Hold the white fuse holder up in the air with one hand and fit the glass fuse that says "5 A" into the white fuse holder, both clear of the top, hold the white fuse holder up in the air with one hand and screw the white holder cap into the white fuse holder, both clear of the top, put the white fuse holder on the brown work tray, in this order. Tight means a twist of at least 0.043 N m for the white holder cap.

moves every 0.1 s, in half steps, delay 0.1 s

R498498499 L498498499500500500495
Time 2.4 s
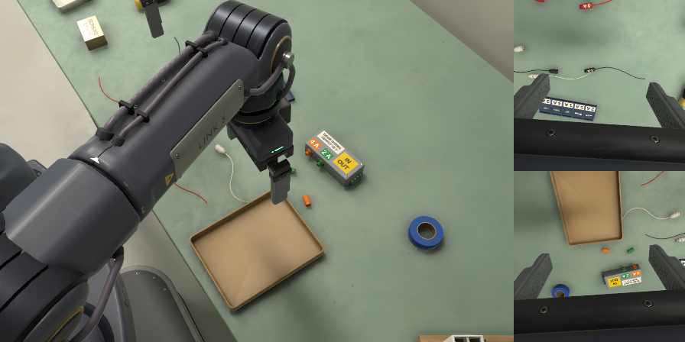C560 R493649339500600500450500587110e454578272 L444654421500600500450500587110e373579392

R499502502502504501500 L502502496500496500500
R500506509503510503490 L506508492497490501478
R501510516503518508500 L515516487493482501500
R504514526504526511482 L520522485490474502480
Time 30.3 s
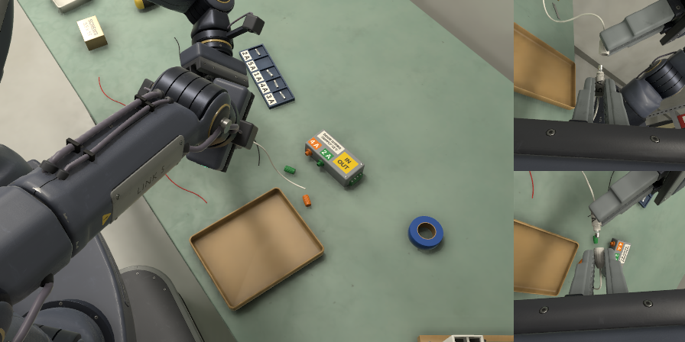C560 R487658357516589543538454581011e443575268 L479663363509524403437426476010e410602413

hold
hold
hold
hold
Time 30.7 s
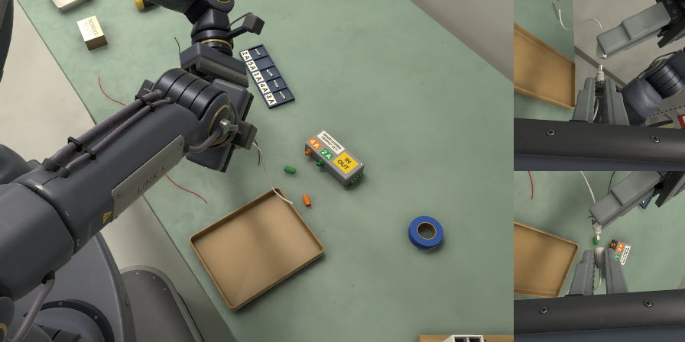C560 R486659357516589543538454581011e443575269 L479663363509524403437427476010e410602413

L499498502
hold
hold
hold
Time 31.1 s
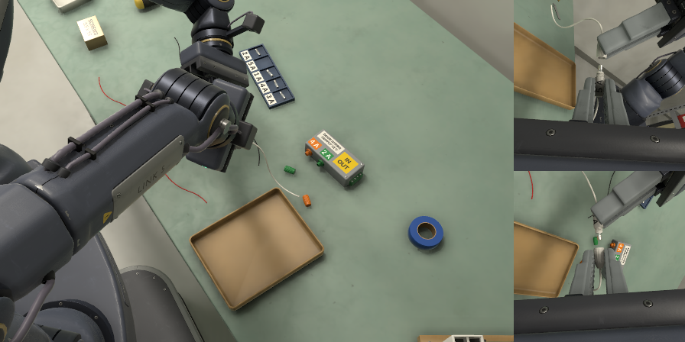C560 R486659357516589543538454581011e443575269 L479663363509524403437427476010e410602414

hold
hold
R497500501
R495500502
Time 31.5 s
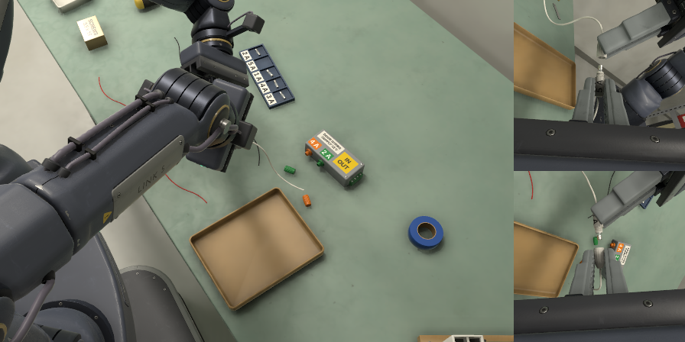C560 R486659357516589543538454581011e443575269 L479663363509524403437427476010e410602414

R493502506
R490504507501502498500
R490504508
R489504506
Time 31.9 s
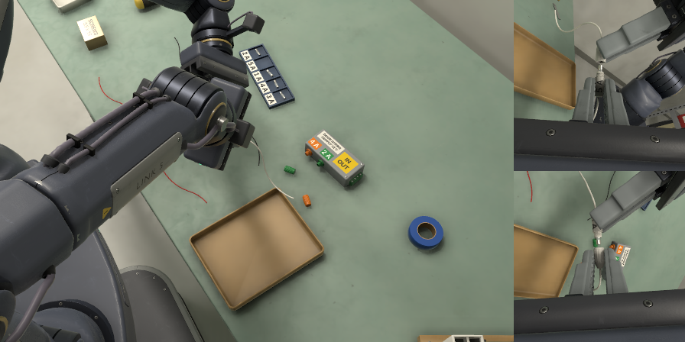C560 R485659359517589543538454580011e443575270 L479663363509524403437427476010e410602414

R489504504
R491502505
R493502506
R495500502499500502500
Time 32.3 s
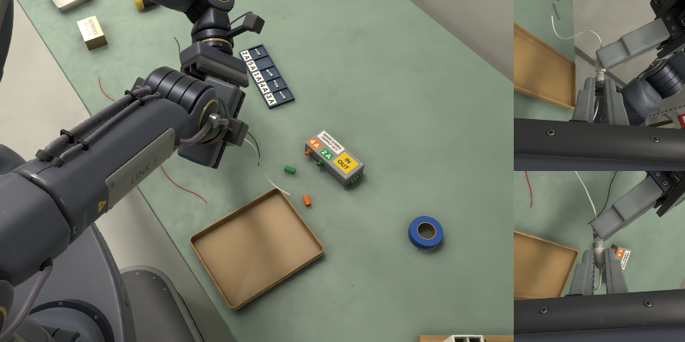C560 R484660360517589543538454580011e442575271 L479663363509524403437427476010e410602414

R497500501493504506500
R498500499489508510500
R496500500483512514500
R496500498478514519500
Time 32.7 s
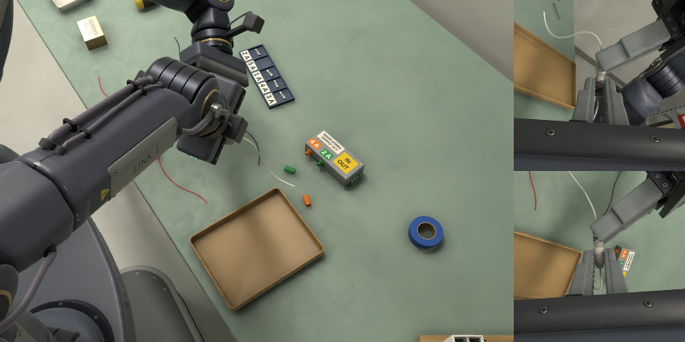C560 R483661360515591538542459581011e443575274 L479663364509524403437427476010e410602414

R497500501475514521500
R497500501475516521500
R498500499475516521500
R498500499475516521500
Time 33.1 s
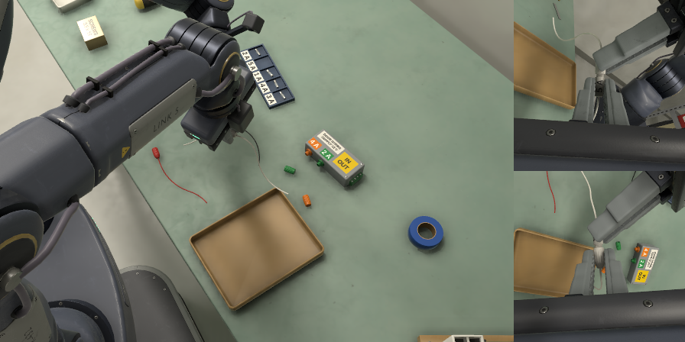C560 R483661360504598520555481581011e445576284 L479663364509524403437427476010e410602414

R498500499475516521500
R498500499477516521500
R498500499481512518500
R498498499485510513500
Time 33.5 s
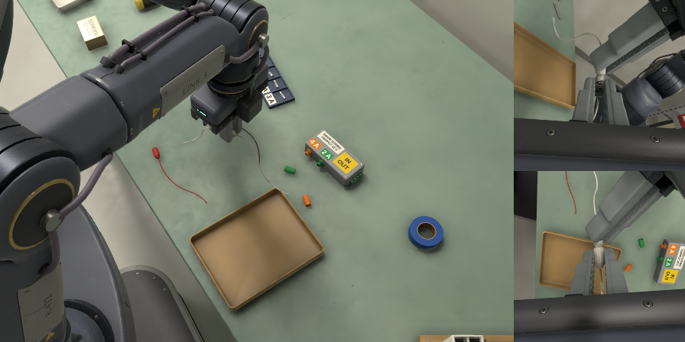C560 R483661360490599502565505576011e448579296 L479663364509524403437427476010e410602414

R498498499492506507500
hold
R498500499
hold
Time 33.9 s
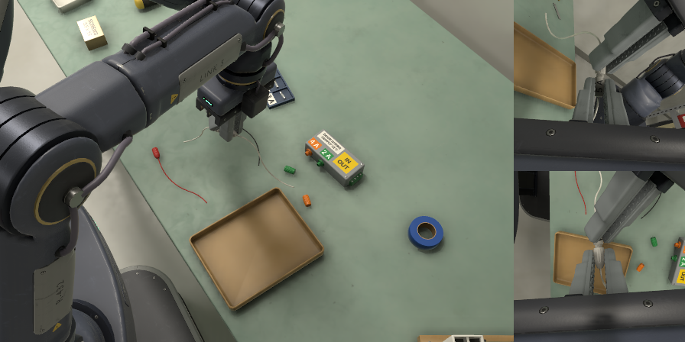C560 R483661360484599495567515572011e450582301 L479663364509524403437427476010e410602414

hold
hold
R498500499500500500511
hold
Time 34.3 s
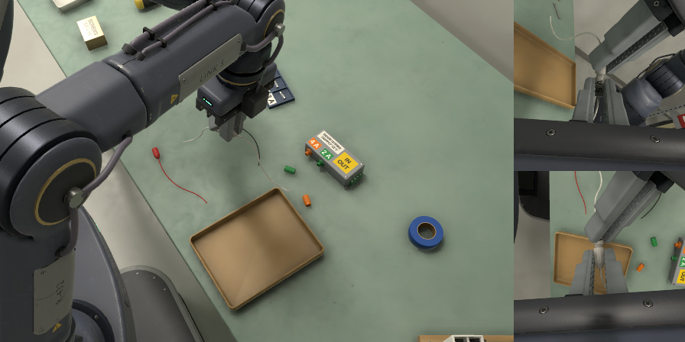C560 R483661360484599495567515572011e450582301 L479663364509524403437427476010e410602414

hold
hold
hold
R499498497
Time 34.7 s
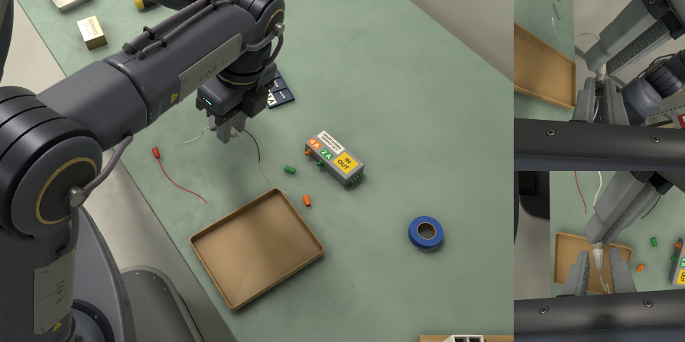C560 R483661361484598495567515572022e450582301 L479663363509524403437427476010e410602414

R499498497504502502500
R499498497508502506500
R499500497512502512500
R499500497518504519500
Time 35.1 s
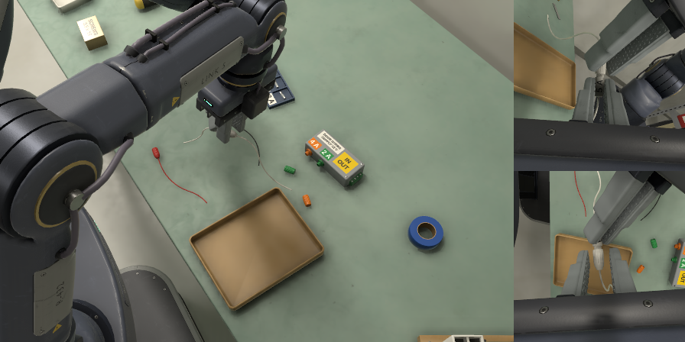C560 R483661361482598497568515572022e451581300 L479663363509524403437427476010e410602414

R498500499524506524500
R499500497527506528500
R498500499527506528500
R498498499527506528500
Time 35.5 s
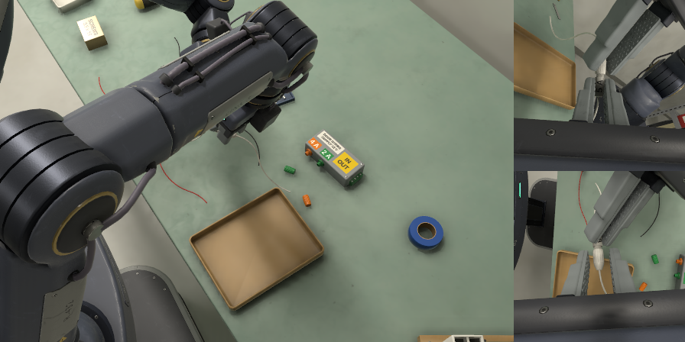C560 R483661361466593513568515572022e456582294 L479663363509524403437427476010e410602414

R496498498529506528500
R496500498529506528500
R497500501527506528500
R497500501526504529500
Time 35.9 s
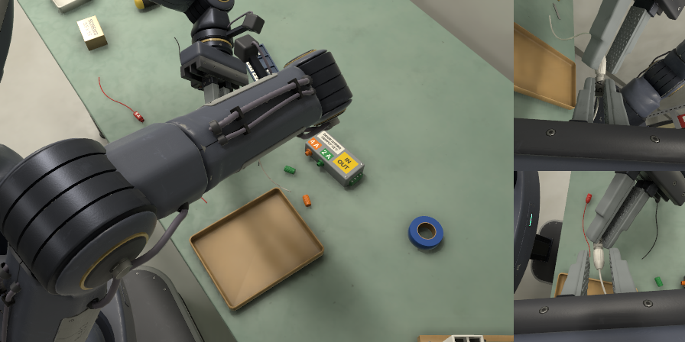C560 R482661361449579532568515572022e463584289 L479663363509524403437427476010e410602414

R496500500526504529500
R496500498528506530500
R496498498527506528500
R498498499522506523500
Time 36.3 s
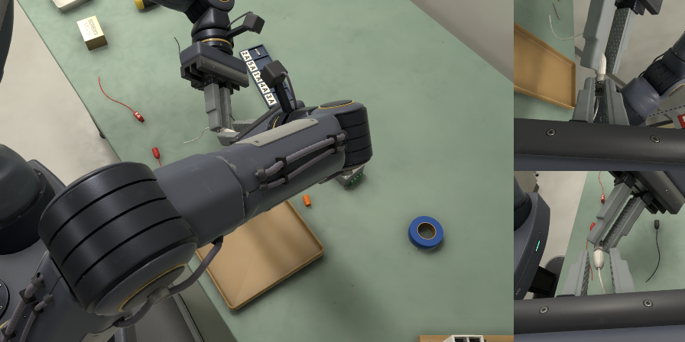C560 R482661361435559548567515572022e470588286 L479663363509524403437427476010e410602414

R497498501519504517500
R497498501512502512500
hold
R496498498501500503500
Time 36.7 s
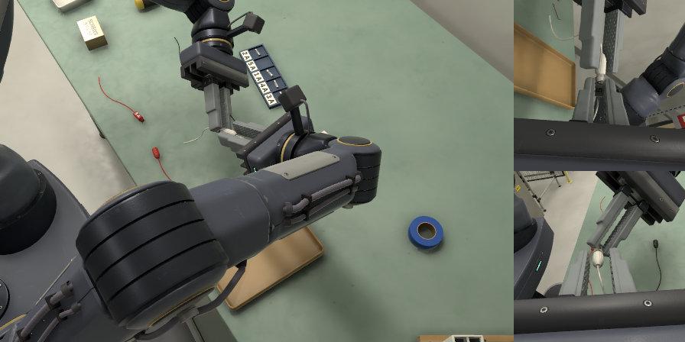C560 R482661361429542557567515572022e476591285 L479663363509524403437427476010e410602414

hold
hold
hold
R499498497529484476500e502502501
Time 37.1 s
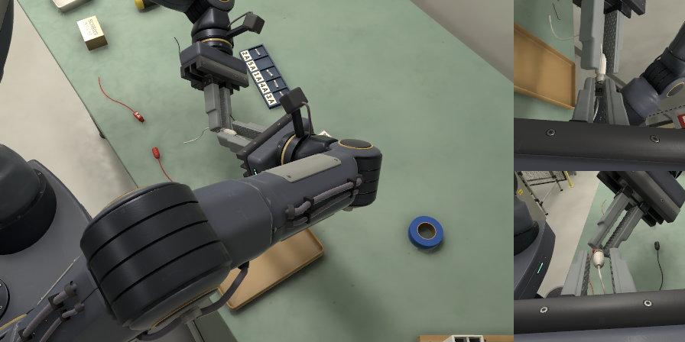C560 R482661361429542557567515572022e476591285 L479663363509524403437427476010e410602414

R499498497553470456493
R499498497542476466500
R498498499515490487500
R498500499502498496493
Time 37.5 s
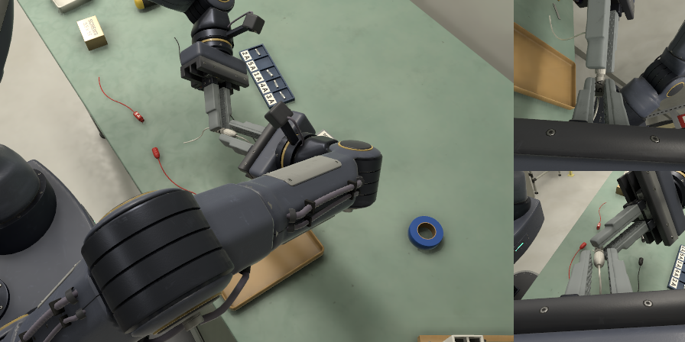C560 R482661361429541557556482581015e476591284 L479663363509524403437427476010e410602414

R496500498500500500500
R498500499500500500496
hold
R498498499500500500496
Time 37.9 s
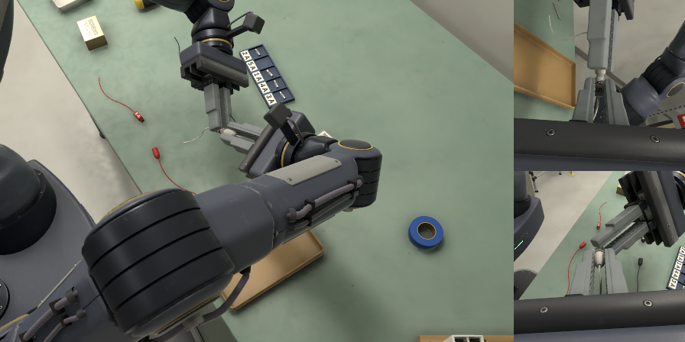C560 R482661361429542557555482581011e476591284 L479663363509524403437427476010e410602414

R498498499496504505500
R498500499471518524500
R498500499444532545500
R498500499430542556500
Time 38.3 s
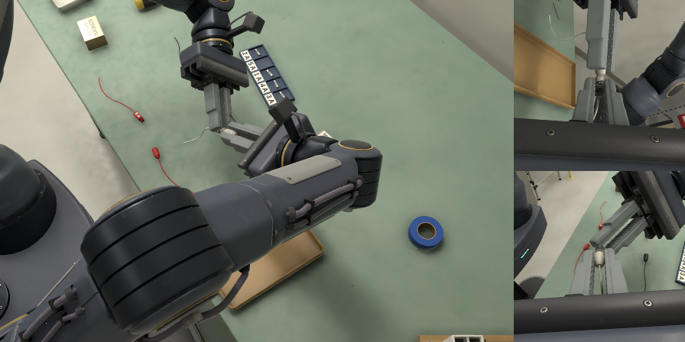C560 R482661361429541557563500578011e476591284 L479663363509524403437426476010e410602413

R498498499430542556500
R498498499429542560500
R498500499429542560500
R498500499427544559500
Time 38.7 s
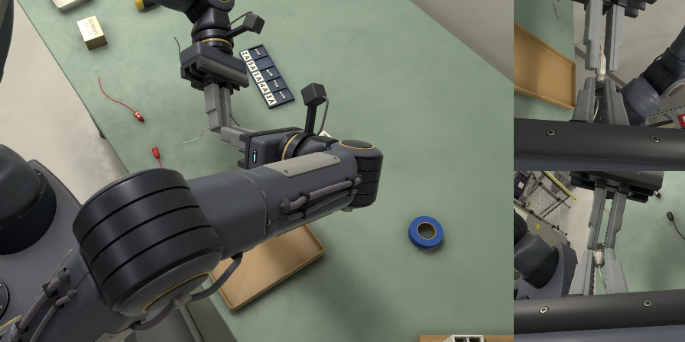C560 R482661361429541557568561540011e474590287 L479663363509524403437426476010e410602413

R496498498430542556500
R496498498430542558500
R498500499430542558500
R498500499427544559500 L498500499
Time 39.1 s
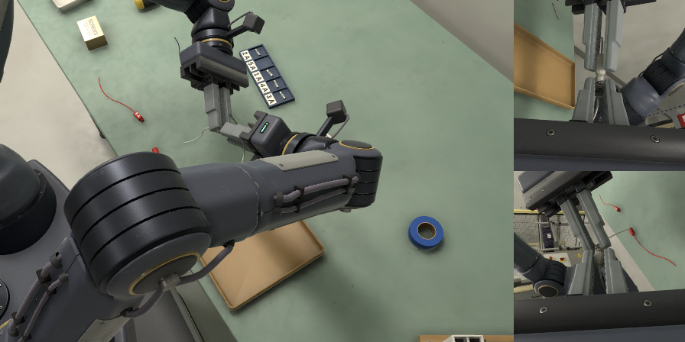C560 R482661361429541557538591482011e472590291 L479663363509524403437427476010e410602413

R498500499434540553510e489500524
R498498499457526536509
R498498499
hold
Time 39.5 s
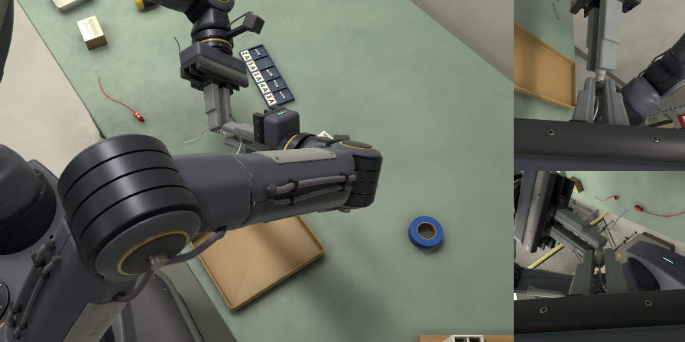C560 R482661361429542557501582442011e470589294 L479663363509524403437427476010e410602414

hold
hold
R498498499504496495500
R498498499532480473500
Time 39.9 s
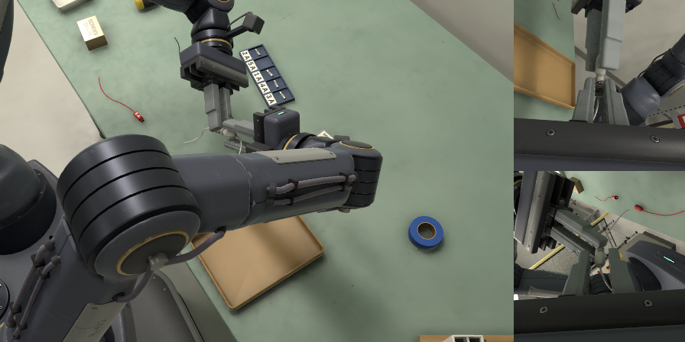C560 R482661361429542557502582443020e470589294 L479663363509524403437426476010e410602414

R498500499563464449500
R499500497577454436500
R499498497581452434500
R498498499581452434500
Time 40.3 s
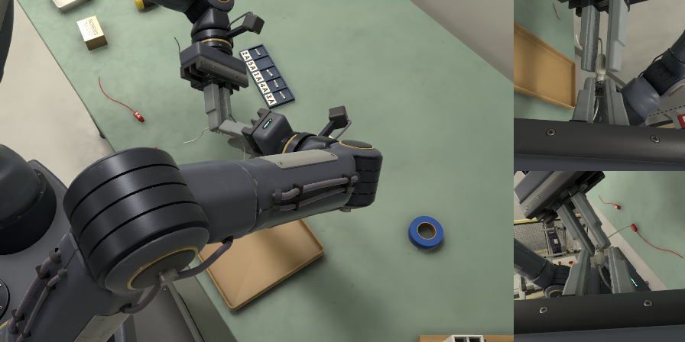C560 R482661361429542557543589489020e471590292 L479663363509524403437427476010e410602414

R498498499581454434500
R498498499581452434500
R499498497582452432500
R499500497582452432500e510504487
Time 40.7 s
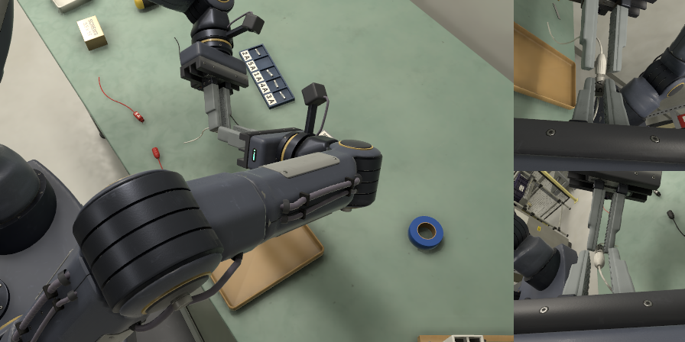C560 R482661361429541557570548553020e474590287 L479663363509524403437427476010e410602414

R496500498581452434500
R498500499579452433500
R498498499581452434500
R498498499580452435500
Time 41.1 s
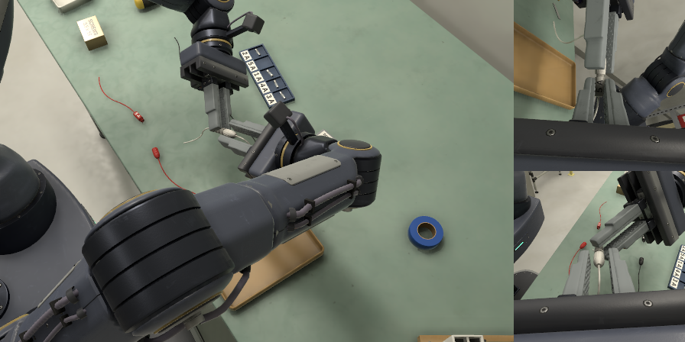C560 R482661361429542557551474582020e476591284 L479663363509524403437427476010e410602414

R498498499581452434500
R499498497582452432500
R499498497581452434500
R498500499579452433500
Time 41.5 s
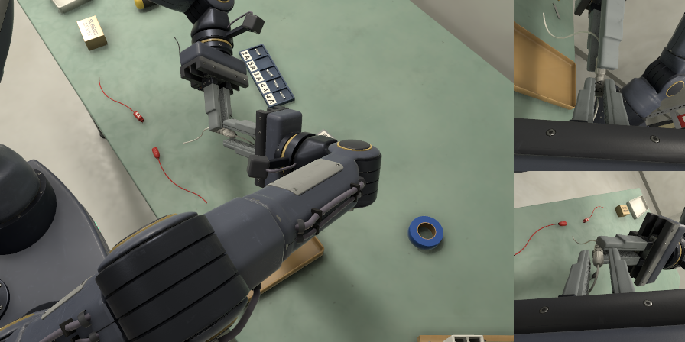C560 R482661361429542557498418557020e479593279 L479663363509524403437427476010e410602414

R498500499578454435500
R496498498578454435500
R496498498581452434500
R498498499581452434500e513512486
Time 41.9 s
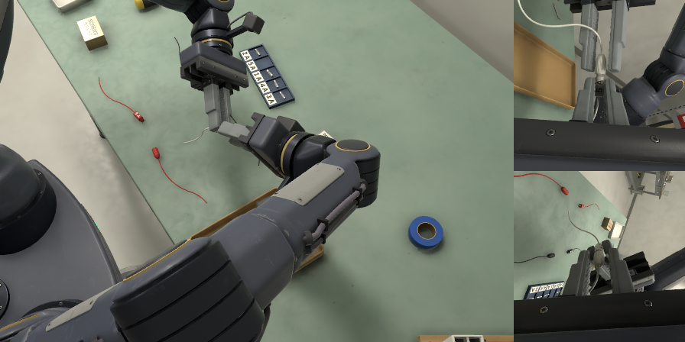C560 R482661361429542557446416495020e482595275 L479663363509524403437427476010e410602414

R500500500581452434500
R498498499578452435500
R499498497582452432500
R498498499582452432500
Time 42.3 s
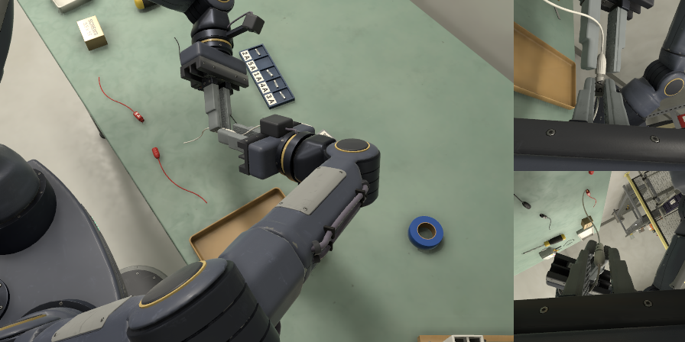C560 R482661361429542557430468436020e484598271 L479663363509524403437427476010e410602414

R498500499581452434500
R498500499581452434500
R498500499577456438500
R496498498550472459500
